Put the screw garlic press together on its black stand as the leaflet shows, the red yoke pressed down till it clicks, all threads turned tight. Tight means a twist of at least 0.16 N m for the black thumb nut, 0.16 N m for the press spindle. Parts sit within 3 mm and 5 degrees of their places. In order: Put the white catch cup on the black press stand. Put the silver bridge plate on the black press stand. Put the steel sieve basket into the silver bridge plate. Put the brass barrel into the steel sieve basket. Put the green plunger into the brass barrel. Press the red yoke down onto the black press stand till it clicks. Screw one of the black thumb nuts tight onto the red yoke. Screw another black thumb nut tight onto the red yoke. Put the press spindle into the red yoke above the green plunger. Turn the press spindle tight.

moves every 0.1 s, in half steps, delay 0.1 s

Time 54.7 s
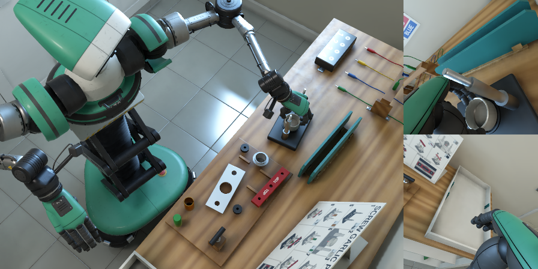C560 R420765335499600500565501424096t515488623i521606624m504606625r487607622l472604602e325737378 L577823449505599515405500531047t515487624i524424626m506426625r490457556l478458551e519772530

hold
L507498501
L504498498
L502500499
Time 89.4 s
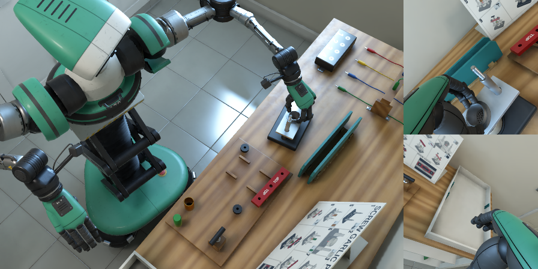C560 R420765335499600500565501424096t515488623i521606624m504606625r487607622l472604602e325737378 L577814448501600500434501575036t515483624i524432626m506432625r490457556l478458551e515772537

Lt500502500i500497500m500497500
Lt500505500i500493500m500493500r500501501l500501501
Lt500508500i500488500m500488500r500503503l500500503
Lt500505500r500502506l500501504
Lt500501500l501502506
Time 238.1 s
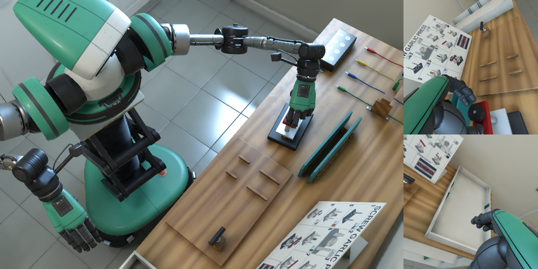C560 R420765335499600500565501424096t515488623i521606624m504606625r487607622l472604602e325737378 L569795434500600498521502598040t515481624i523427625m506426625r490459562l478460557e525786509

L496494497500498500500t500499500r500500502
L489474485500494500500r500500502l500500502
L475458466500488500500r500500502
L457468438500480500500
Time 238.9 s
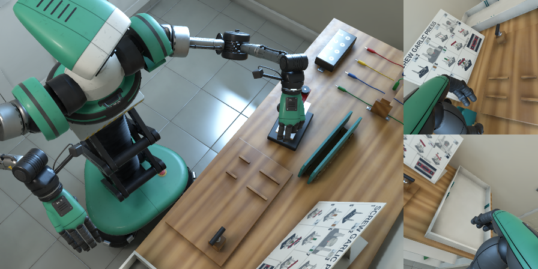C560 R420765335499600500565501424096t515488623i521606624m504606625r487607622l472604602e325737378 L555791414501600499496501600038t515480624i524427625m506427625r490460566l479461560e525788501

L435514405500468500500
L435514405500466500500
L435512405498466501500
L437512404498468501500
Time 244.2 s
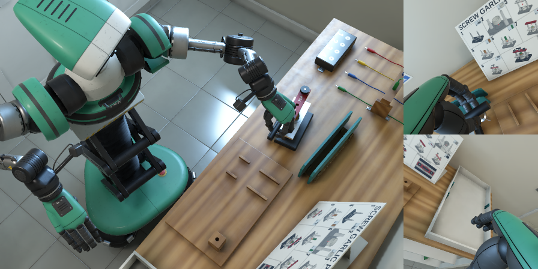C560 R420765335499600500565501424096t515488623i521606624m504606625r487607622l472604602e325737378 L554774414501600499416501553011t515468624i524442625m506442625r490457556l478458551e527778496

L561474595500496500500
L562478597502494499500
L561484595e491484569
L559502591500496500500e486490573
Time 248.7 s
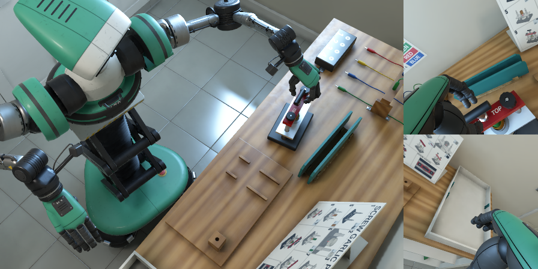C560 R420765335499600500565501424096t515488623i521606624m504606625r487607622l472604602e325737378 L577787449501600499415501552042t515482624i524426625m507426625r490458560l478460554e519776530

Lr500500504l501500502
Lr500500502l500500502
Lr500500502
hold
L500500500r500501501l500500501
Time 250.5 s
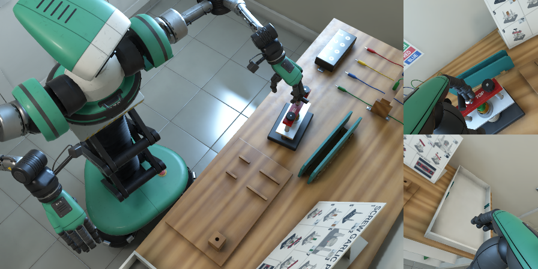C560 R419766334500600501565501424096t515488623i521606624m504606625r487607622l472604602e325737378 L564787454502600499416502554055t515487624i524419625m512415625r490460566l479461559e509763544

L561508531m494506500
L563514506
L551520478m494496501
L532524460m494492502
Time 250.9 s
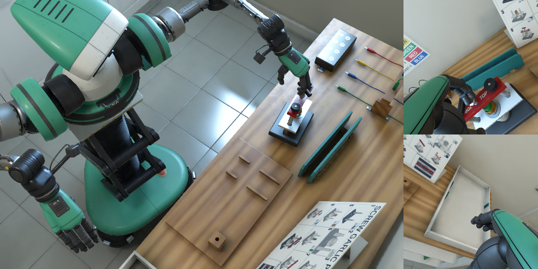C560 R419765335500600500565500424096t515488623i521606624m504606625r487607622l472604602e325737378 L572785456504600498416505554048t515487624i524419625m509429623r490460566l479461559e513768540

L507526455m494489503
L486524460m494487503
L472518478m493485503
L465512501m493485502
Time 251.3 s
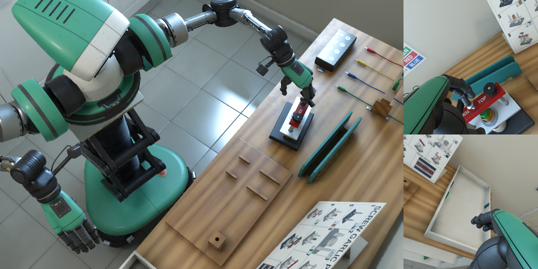C560 R420766335500600501565501424096t515488623i521606624m504606625r487607622l472604602e325737378 L569787446503600499415503553049t515487624i524419625m506427624r490460566l479461559e518775532

L467508520m495484502
L472504540
L491502555m498500500
L512500567m498507500
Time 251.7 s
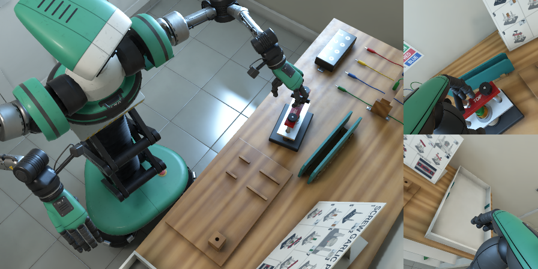C560 R421766335499600501565501424096t515488623i521606624m504606625r487607622l472604602e325737378 L563789449502600499415503553061t515487624i524419625m504403626r490460566l479461559e512767541

L536500567m496515500
L554504558m495521500
L561510535m494523499
L559516507m494522499
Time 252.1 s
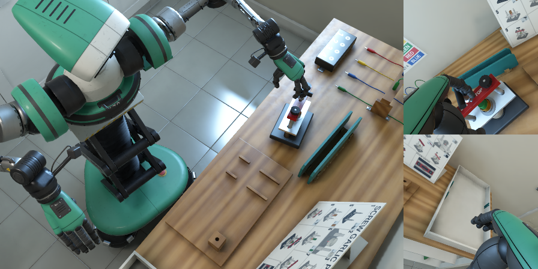C560 R419765335500600501565501424096t515488623i521606624m504606625r487607622l472604602e325737378 L569787457504600498416504555059t515487624i524419625m509407625r490460566l479461559e509762544

L544518481m494518499
L525518464m495511500
L499512456m496506500
L472498456m498504499e526530457
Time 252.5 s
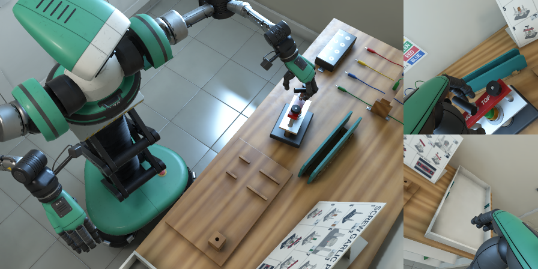C560 R421766335499600500565501424096t515488623i521606624m504606625r487607622l472604602e325737378 L575789452502600499415502553050t515487624i524419625m503427624r490460566l479461559e517774535

L452496465m502493501
L445498482m503491501
L453502509m502492501
L465504534m502499500
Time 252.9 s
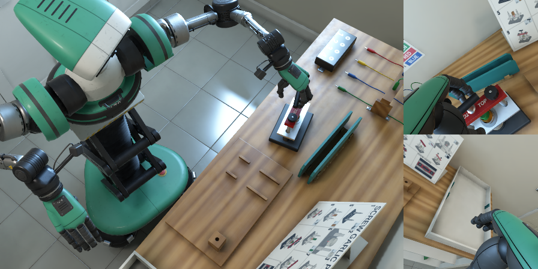C560 R421765335499600500565501424096t515488623i521606624m504606625r487607622l472604602e325737378 L567789446502600499414502551057t516487625i523414625m504417626r490460566l479461559e517773535

L481502553i500507500m502503500
L501502564i500510500m502506499
L524502559i500512500m501508499
L541502545i499512500m501509499
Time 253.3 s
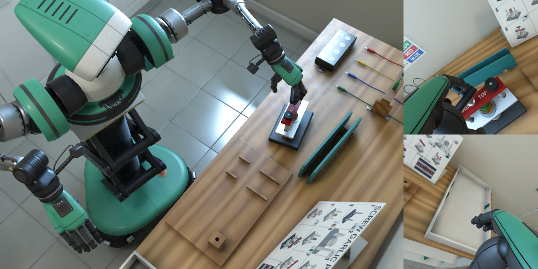C560 R420765335499600500565501424096t515488623i521606624m504606625r487607622l472604602e325737378 L565789455502600499414503552059t515487624i525411625m507415625r490460566l479461559e509763545

L551504522i497515500
L549502501i495517500m500505500
L532498474i498514499m499504500
L513498452i499503500m499498500
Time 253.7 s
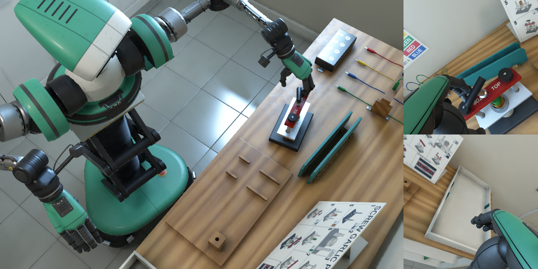C560 R421765335499600500565501424096t515488623i521606624m504606625r487607622l472604602e325737378 L575790458501600499414501552049t515487624i523425625m507422625r490460566l479461559e513768540

L490502441i501495500
L471502443i501492501m500497500
L457502461
L448500485i501497500m500499500
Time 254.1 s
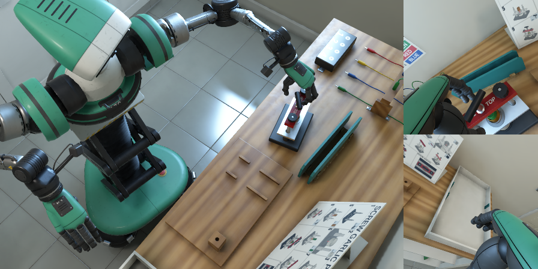C560 R421765335499600500565501424096t515488623i521606624m504606625r487607622l472604602e325737378 L572790447502600500414502552052t516487625i523420626m507419625r490460566l479461559e518776532

L452500512i500499500
L465500534
L482500551m499506500
L502502564i499506500m499512500
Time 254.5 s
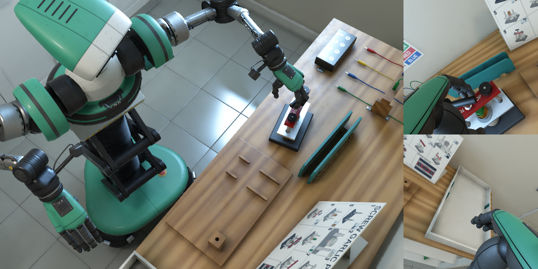C560 R421765335499600501565501424096t515488623i521606624m504606625r487607622l472604602e325737378 L564790449503600499415503552062t516487624i525412626m508409626r490460566l479461559e513767540

L524504564i499509500m498514499
L543502553i499510500m498516499
L552500530i498510499m497516498
L551500504i497510499m498515497
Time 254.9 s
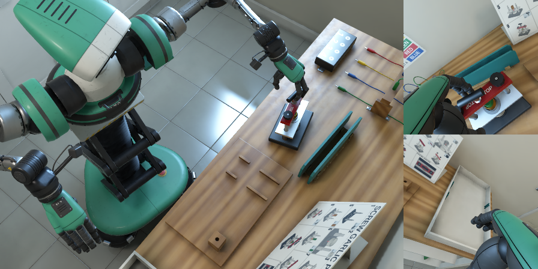C560 R420765335499600501565501424096t515488623i521606624m504606625r487607622l472604602e325737378 L570790458502600499415502553058t515487624i525415626m507413626r490460566l479461559e508762545

L535498477i498509499m499507498
L515500453i500500501m501496501
L502500453i501496501m501493502
L500500471m501494501
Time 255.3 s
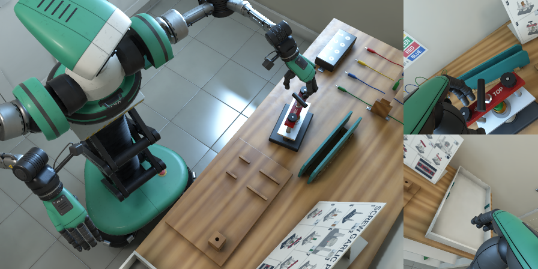C560 R420765336499600500565501424096t515488623i521606624m504606625r487607622l472604602e325737378 L575790453501600499414502552049t515487625i523422625m506423625r490460566l479461559e516773535

Li501497500m500497500
hold
Li500499500m500499500
hold
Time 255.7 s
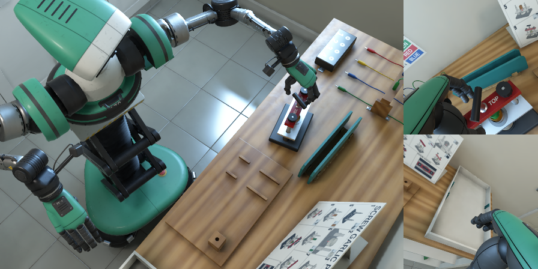C560 R420765335499600500565501424096t515488623i521606624m504606625r487607622l472604602e325737378 L575790451502600500414502552053t516487624i524419626m506419625r490460566l479461559e517774534

hold
hold
L500500500
hold
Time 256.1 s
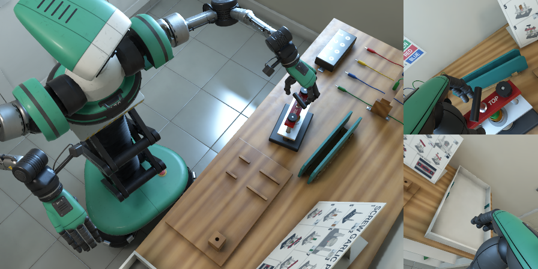C560 R420765335499600500565501424096t515488623i521606624m504606625r487607622l472604602e325737378 L575790451502600500414502552054t516487624i524419626m506419625r490460566l479461559e517774534

hold
L500500500
L499500498t499494500i500506500m500505500
L501500497t499489500i500511500m500511500
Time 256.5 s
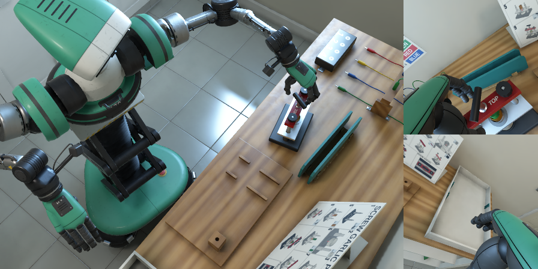C560 R420765335499600500565501424096t515488623i521606624m504606625r487607622l472604602e325737378 L575791451502600500414502552054t515487624i524419626m506419625r490460566l479461559e517775534

L502498495t500497500i500501500m500501500
L504498494t501491499i500504499m500504499r500500498l500499499
L503498492t501484496i499508498m500507498r500500497l501500497
L503498492t501480495i499511498m500511497l501500497
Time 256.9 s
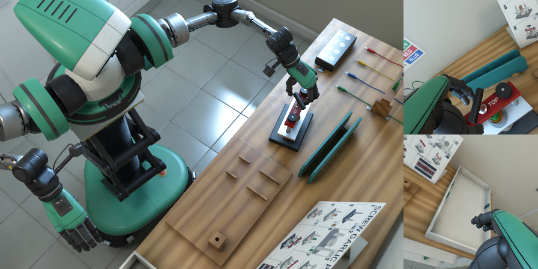C560 R420765335499600500565501424096t515488623i521606624m504606625r487607622l472604602e325737378 L576790450502600500414502552037t515478624i524425625m506425625r490460565l479461559e518776532

L503498492t501487497m500507499r500500497l501499497
L504500494t501493499i500505500m500505500r500500497l501500497
L502500495500506500500i500504500m500504500l500500498
L501500497500518500500t500499501m500503500r500500497l500500498
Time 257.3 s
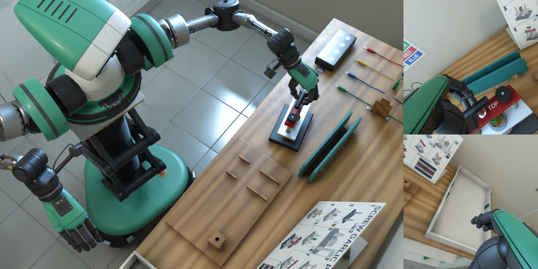C560 R420765335499600500565501424096t515488623i521606624m504606625r487607622l472604602e325737378 L576790448502600500414502552013t516463621i523434624m506435623r490460561l479461555e519777530

L501500497500528500500l500500498
L500500500500530500500t500501501i500501500m500500501r500499497l500499498
L500500500498530501500m500499501
L500500500498530501500t500502501r499499499l500499500
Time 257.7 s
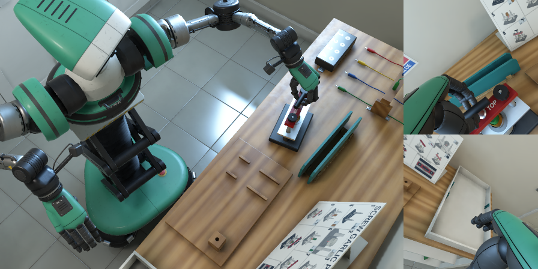C560 R420765335499600500565501424096t515488623i521606624m504606625r487607622l472604602e325737378 L576790448502600500425502566014t516465623i523435624m506436624r490459558l479460552e518777531

L500500500500530500500t500502501i500500501r499499501l500500501
L499500498500530500500t500502501r500500502l500500502
L500500500500530500500t500502500r500500503l500500503e501500497
L500498500500530500500t500506501i500497500m500496501r500501503l501501503
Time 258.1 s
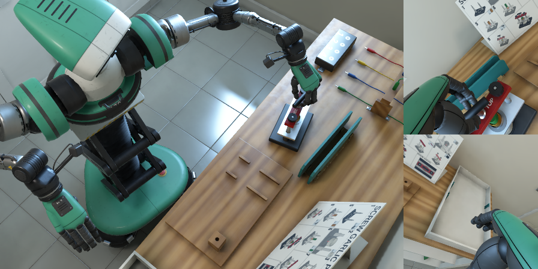C560 R420765335499600500565501424096t515488623i521606624m504606625r487607622l472604602e325737378 L576790448501600499440501580017t515467624i523435626m506436624r490459559l478460554e519777531

L500498500500530500500r500500503
L498500501498530501500i501499500m500498501r500500502l500500502
L500498500498530501500t500504500i501498500m500498500r500500502l500500502
L500498500500526500500r500500502
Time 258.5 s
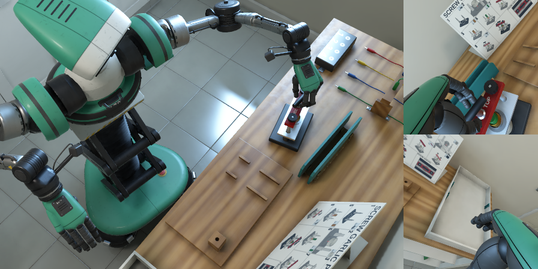C560 R420765335499600500565501424096t515488623i521606624m504606625r487607622l472604602e325737378 L576790448501600499458502591025t515473625i524432626m506432625r490459563l479460557e520778529

Lr500500502l500500502
L498500501r500500502
hold
Lr500501501
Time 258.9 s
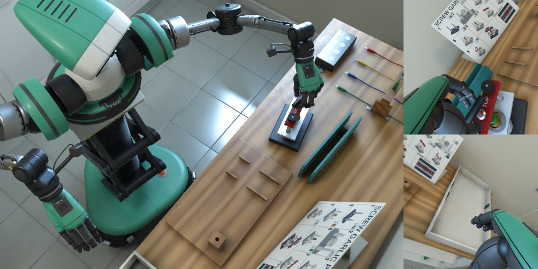C560 R420765335499600500565501424096t515488623i521606624m504606625r487607622l472604602e325737378 L576790448501600499467501594030t515475624i524431626m506431625r490459565l478460559e520779527

Ll501501501
hold
L503500496
L504500494500502500500
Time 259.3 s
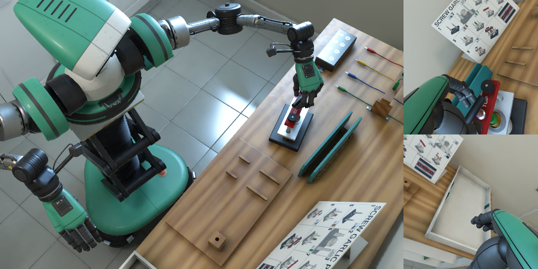C560 R420765335499600500565501424096t515488623i521606624m504606625r487607622l472604602e325737378 L576790448501600499467501594030t515475624i524431626m506431625r490460566l479461560e520779527

L504498494500510500500
L501498497500518500500
L500500500500524500500
L499500498500524500500
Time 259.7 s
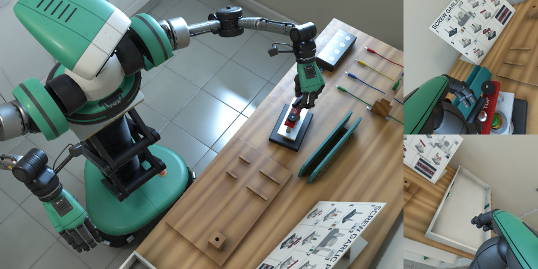C560 R420765335499600500565501424096t515488623i521606624m504606625r487607622l472604602e325737378 L577790447500600499474501597030t515475624i524431626m506431625r490460566l479461560e522781524

L500500500500526500500
L500498500500526500500
L500500500500526500500
L500500500500524500500
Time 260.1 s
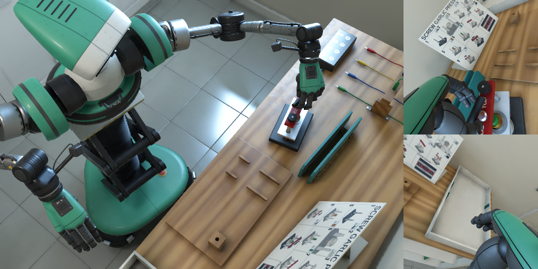C560 R420765335499600500565501424096t515488623i521606624m504606625r487607622l472604602e325737378 L577790447500600499492501600030t515475624i524431626m506431625r490460566l479461560e523782519

L500500500500524500500
L500498500499524498500
L500498500500526500500
L498498501500526500500
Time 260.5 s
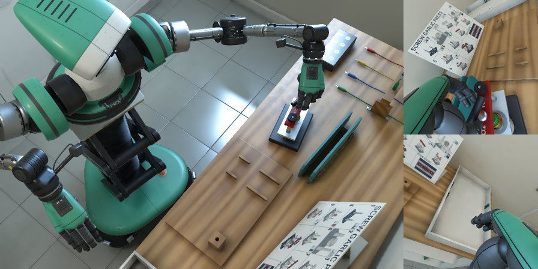C560 R420765335499600500565501424096t515488623i521606624m504606625r487607622l472604602e325737378 L577790447500600498509502600030t515475624i524431626m506431625r490460566l479461560e524782514

L500500500500524500500
L501500502500524500500
L500500500500524500500
L498498501500526500500
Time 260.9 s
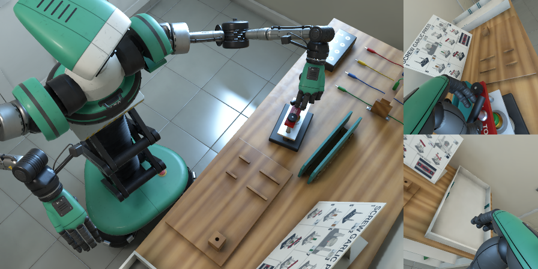C560 R420765335499600500565501424096t515488623i521606624m504606625r487607622l472604602e325737378 L577790447500600498526502597030t515475624i524431626m506431625r490460566l479461560e526781509

L500500500500526500500
L500500500500524500500
L500500500500524500500
L498498501500524500500
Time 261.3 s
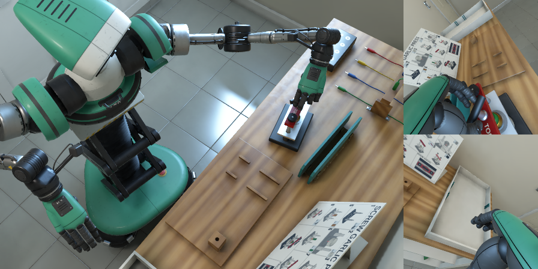C560 R420765335499600500565501424096t515488623i521606624m504606625r487607622l472604602e325737378 L577790447499600498542502591030t515475624i524430626m506431625r490460566l479461560e527779503

L500498500500526500500e501480475
L500500500500526500500
L500498500500526500500
L500500500502524499500
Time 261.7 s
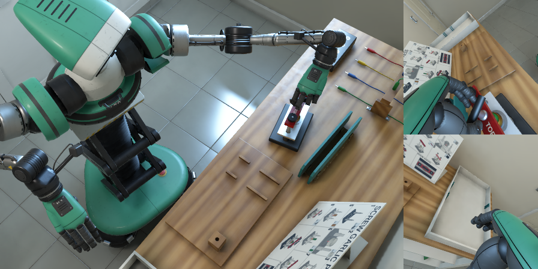C560 R420765335499600500565501424096t515488623i521606624m504606625r487607622l472604602e325737378 L577790447499600498558502582030t515475624i524430626m506431625r490460566l479461560e527775498

L500498500501516497500
hold
hold
hold
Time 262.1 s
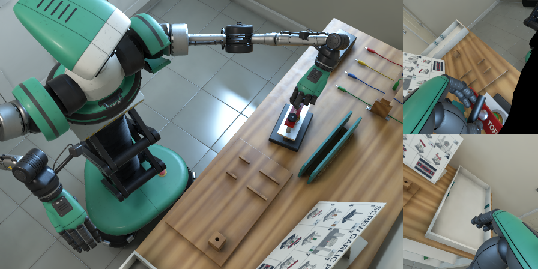C560 R420765335499600500565501424096t515488623i521606624m504606625r487607622l472604602e325737378 L577790447500600499565501576030t515475624i524430626m506431625r490460566l479461560e527772497

hold
hold
L499500503
hold
hold
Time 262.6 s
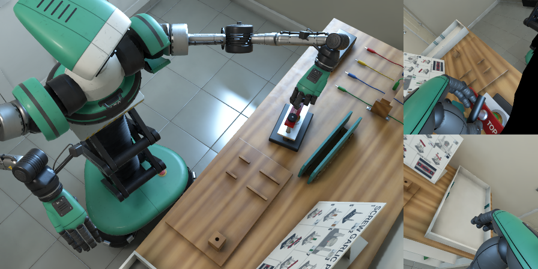C560 R420765335499600500565501424096t515488623i521606624m504606625r487607622l472604602e325737378 L577790447500600499565501576030t515475624i524430626m506431625r490460566l479461560e527772497

hold
L500490500501486502500t500505500i500495500m500495500
L498480501501474502500e499500529
L498470501500470500500
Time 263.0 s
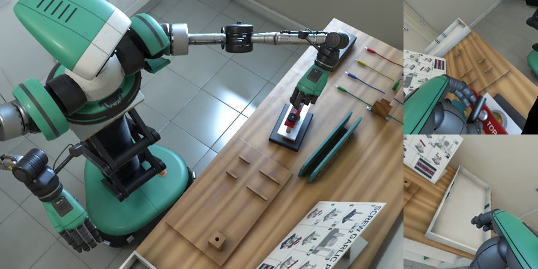C560 R420765335499600500565501424096t515488623i521606624m504606625r487607622l472604602e325737378 L577789447499600499558501581037t515479624i524427626m507427625r490460566l479461560e527772500

L499468503500474500500
L500478500498464501500
L500492500500448500500
L500500500500426500500
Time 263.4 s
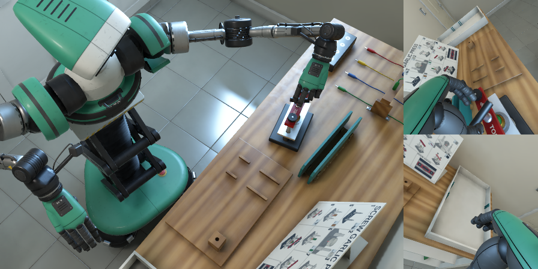C560 R420765335499600500565501424096t515488623i521606624m504606625r487607622l472604602e325737378 L577785447500600499535501594039t515480624i524425626m507426625r490460566l479461560e526773508

L499500503501408502500
L498498501501396502500
L497498499501392502500
L497500499500390500500
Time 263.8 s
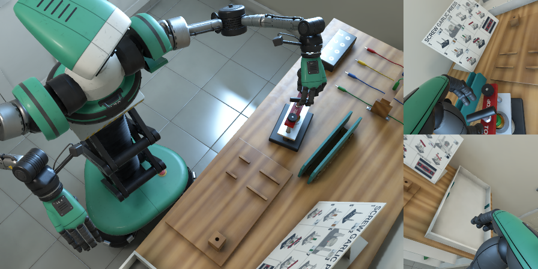C560 R420765335499600500565501424096t515488623i521606624m504606625r487607622l472604602e325737378 L577784447499600500469500595040t515480624i524425626m506426625r490460566l479461560e522774525

L499502498498388501500
L500502500498388501500
L502500499501388502500e510500480
L502498499501388502500
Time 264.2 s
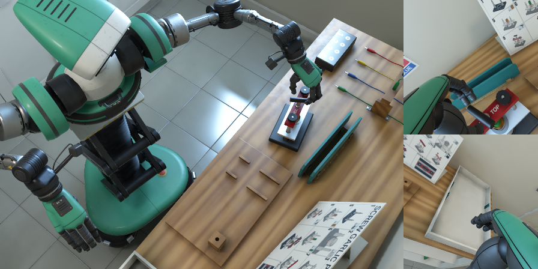C560 R420765335499600500565501424096t515488623i521606624m504606625r487607622l472604602e325737378 L577785447499600499412500547040t515480624i524425626m506426625r490460566l479461560e520773528

L502498499501392502500
L499498498501412502500
L500498500503434501500
L498500501503446501500
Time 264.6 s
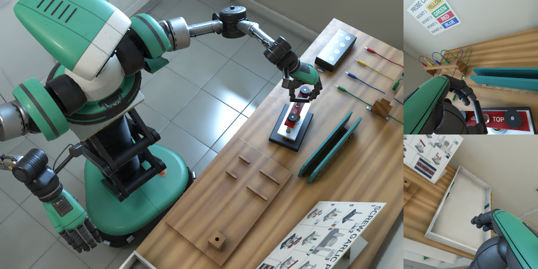C560 R420765335499600500565501424096t515488623i521606624m504606625r487607622l472604602e325737378 L577784447500600498401500488040t515480624i524425626m506426625r490460566l479461560e525775516

L498500501503450501500e511490457
L498500496501452502500e507460472
L498500496501454502500e502432486
L500500500501456502500e498424487
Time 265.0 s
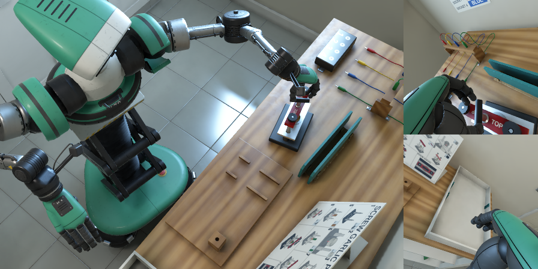C560 R420765335499600500565501424096t515488623i521606624m504606625r487607622l472604602e325737378 L577785447500600498410499455040t515480624i524425626m506426625r490460566l479461560e526768510

Re498498501 L499498503501456502500e493424481
L498498501501458502500e492430475
L499502503503460501500
L500500500503474501500
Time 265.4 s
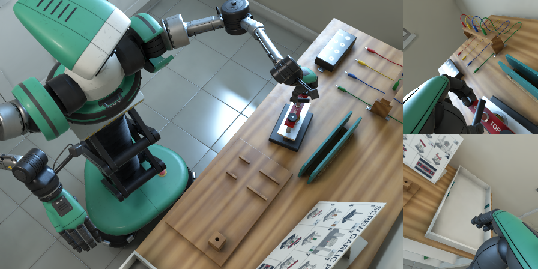C560 R420765335499600500565500424096t515488623i521606624m504606625r487607622l472604602e325736378 L577784447500600498427499431040t515480624i524425626m506426625r490460566l479461560e525755506

hold
L500498500500498500500
hold
hold
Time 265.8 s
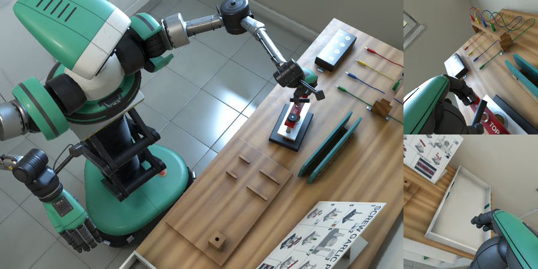C560 R420765335499600500565501424096t515488623i521606624m504606625r487607622l472604602e325737378 L577784447500600499431499427040t515480624i524425626m506426625r490460566l479461560e524753505

L500500500
hold
L499506507
L495512513502500499500
L495520513
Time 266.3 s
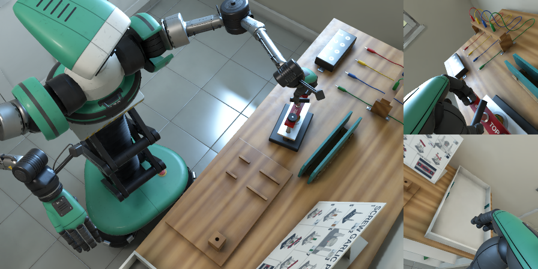C560 R420765335499600500565501424096t515488623i521606624m504606625r487607622l472604602e325737378 L577785448500600499431499428040t515480624i524425626m506426625r490460566l479461560e524754507

L496524506e498500510
L498524501e500502504
L499518498
L502508499500510500500
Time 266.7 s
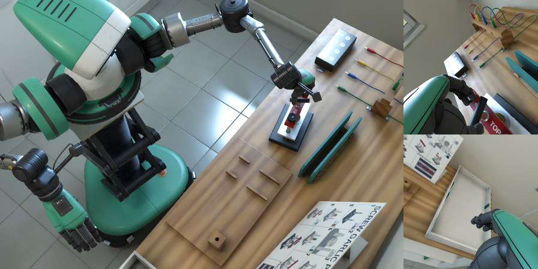C560 R420765335499600500565501424096t515488623i521606624m504606625r487607622l472604602e325737378 L576790449500600500431500428040t515480624i524425626m506426625r490460566l479461560e524755508

L501502502500522500500
L501498502500530500500
L501500502499530498500
L503500501499530498500
